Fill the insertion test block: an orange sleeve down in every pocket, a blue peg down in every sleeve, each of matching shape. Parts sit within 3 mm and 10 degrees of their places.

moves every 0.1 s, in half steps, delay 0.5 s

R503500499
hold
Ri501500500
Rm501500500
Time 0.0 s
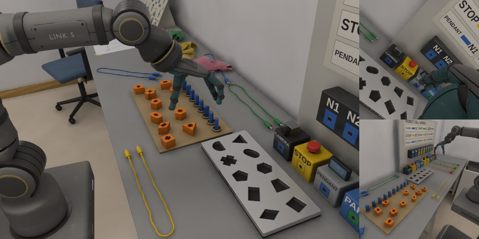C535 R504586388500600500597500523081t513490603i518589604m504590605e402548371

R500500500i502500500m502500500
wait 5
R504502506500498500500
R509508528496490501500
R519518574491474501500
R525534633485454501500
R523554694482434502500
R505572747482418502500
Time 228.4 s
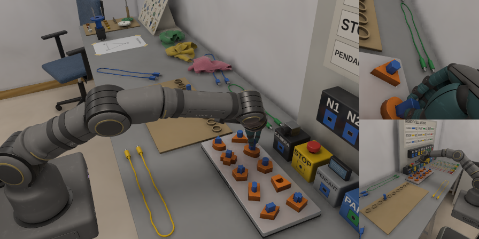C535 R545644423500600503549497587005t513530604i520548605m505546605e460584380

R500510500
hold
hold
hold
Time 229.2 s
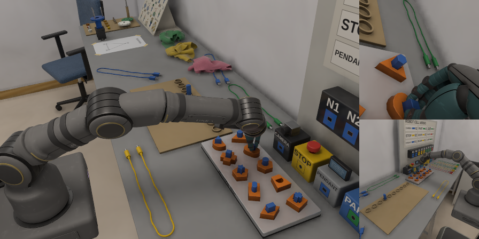C535 R545648423501600503549497587005t512529604i520548606m505546605e460585379

R499502502
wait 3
R500500500t501505499i499497499m500499500
Rt501500500i500500501m500499500
R500498500t500499500i500501500m500501500
R500494500t500498500i500502500m500502500
R500482500t500498500i500502499m500503500
R500466500t500497500i500503500m500504500
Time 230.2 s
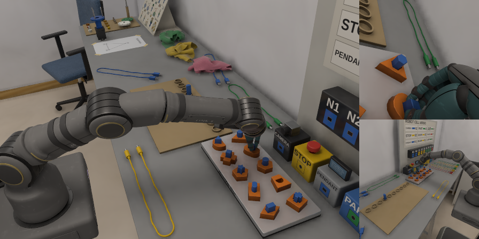C535 R545648423501600503549497587005t512529604i520548605m505546605e460585379

R500452500t500495500i500507500m500508500
R501446498t501496500
R501458498
hold
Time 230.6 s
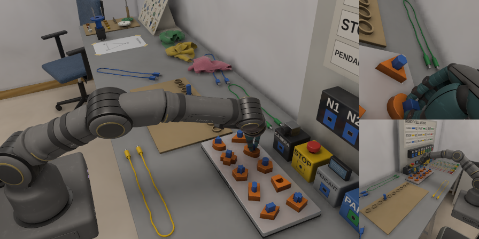C535 R545647423500600503549497587009t512527604i520549606m505547605e460584380

hold
hold
hold
B500501500
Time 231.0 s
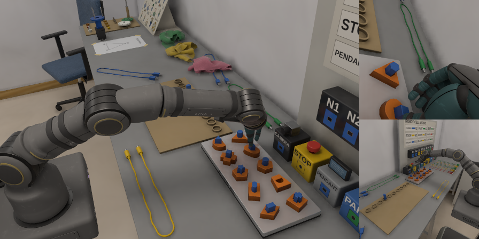C535 R545640423501600503549497587020t512523604i520556606m505555605e459582380

B500508500
B500521500
B501536500
B501548500
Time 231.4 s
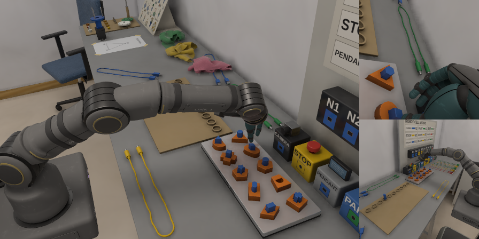C535 R545638423500600503549497587021t513522604i520557606m505556605e459582380

B501555500
R497498501 B501558500
B501556500
B501549500
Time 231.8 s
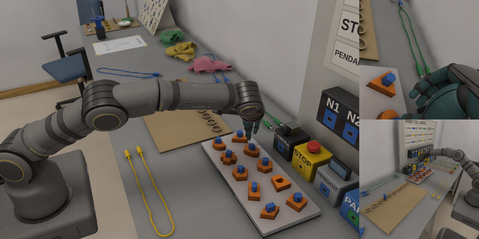C535 R542638431500600503549497587021t513522604i520557606m505556605e456582388

B500538500
B500525500
hold
hold
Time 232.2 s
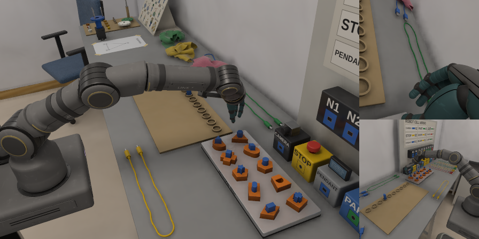C535 R533638454501600503549497587021t513522604i520557606m505556605e447582411

hold
hold
hold
hold
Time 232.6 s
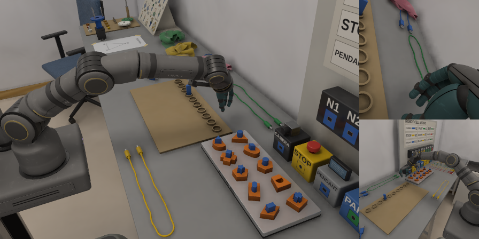C535 R529638465501600503549497587021t513522604i520557606m505556605e443582422

R498500504
R488500521500494500500
R474500548500486500500
R456502581498476499500
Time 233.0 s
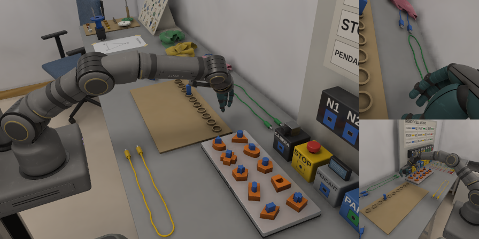C535 R529638465500600503549497587021t513522604i520557606m505556605e443582422

R443504608497470501500
R431506627497466501500
R428506634497462501500
R426504638500462500500
R426504638500462500500
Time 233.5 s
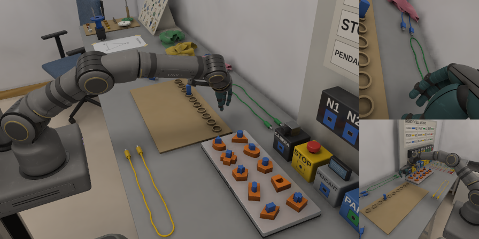C535 R527638469500600503545497589021t513522604i520557606m505556605e443581423

R427504636500462500500
R428506629498464499500
R439504611498468499500
R452504584498476499500
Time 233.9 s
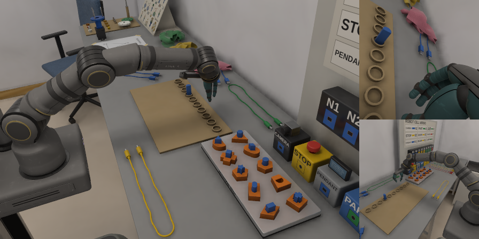C535 R516639490500600501526499597021t513522604i520557606m505556605e442581432

R471502550500486500500
hold
hold
hold
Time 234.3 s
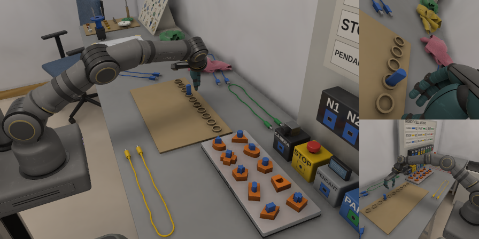C535 R504640512500600500505500600021t513522604i520557606m505556605e442585443

hold
hold
hold
hold
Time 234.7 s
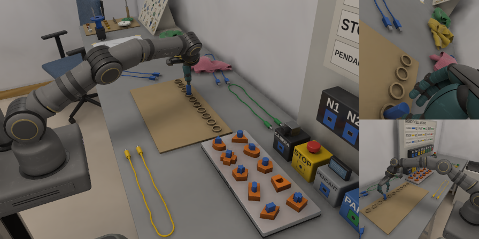C535 R499641521500600500497500600021t513522604i520557606m505556605e441587447

R501498498
hold
hold
R501498498
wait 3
R499514502500498500500
R498528504
R498538504
R499536502
R500524500
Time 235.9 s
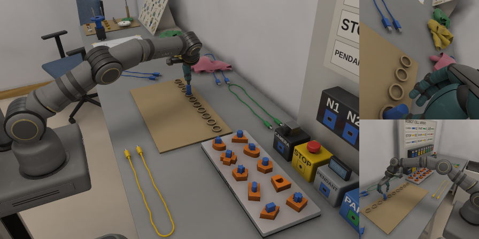C535 R499641521500600500497500600021t513522604i520557606m505556605e441587447

R501512498
hold
hold
hold
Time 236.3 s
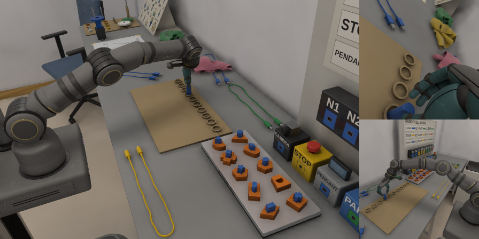C535 R499646521500600500496500600021t513522604i520557606m505556605e442589447

Rt500503500i500495499m500498500
Rt500505500i500493499m500495500
Rt500505500
Rt500505500i499495500m500495500
